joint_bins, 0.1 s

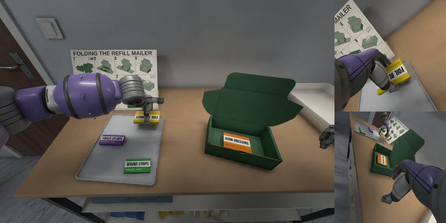R joints 89 77 -62 76 123 -74 -70, 482 -418 134, 4 8 -100, 46 88 9, 64, tips 15 7 124, 21 86 126, 4 86 126, -13 88 121. L joints 99 52 -85 108 44 -74 75, 558 203 66, -2 -1 -100, -98 -22 2, 65, tips 15 -6 124, 21 -86 125, 4 -86 126, -13 -86 121. Torso joints 434. Base. Head 14 42. Camera 167 20 473, 72 18 -67, 24 -97 0

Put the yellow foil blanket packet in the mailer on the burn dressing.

128 128 128 128 128 128 128 171 128 128 128 128 128 128 128 128 128 128 128 128 135 123 130 131 134 118 129 133 128 128 128 128 128 128 128 128 128 128 128 128 128 128 128 128 128 128
